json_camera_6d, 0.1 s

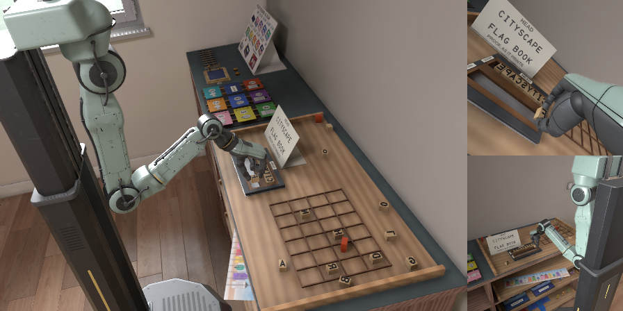R 73 68 1420, 14 85 51, 97 -21 10, 12, tips 20 34 149, 21 76 150, 8 54 75, -13 51 67. Base. Camera 1802, -12 -80 -58
{"arm": {"position": [0.073, 0.068, 1.420], "rotation": [-0.190, -0.484, 0.854, 0.972, -0.213, 0.096], "gripper": 0.012, "thumb": [0.020, 0.034, 0.149], "index": [0.021, 0.076, 0.150], "middle": [0.008, 0.054, 0.075], "ring": [-0.013, 0.051, 0.067]}, "base": [0.000, 0.000, 0.000]}

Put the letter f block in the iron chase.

{"arm": {"position": [0.073, 0.070, 1.420], "rotation": [-0.192, -0.483, 0.854, 0.972, -0.213, 0.098], "gripper": 0.000, "thumb": [0.021, 0.045, 0.146], "index": [0.022, 0.065, 0.147], "middle": [0.008, 0.054, 0.075], "ring": [-0.013, 0.051, 0.067]}, "base": [0.000, 0.000, 0.000]}
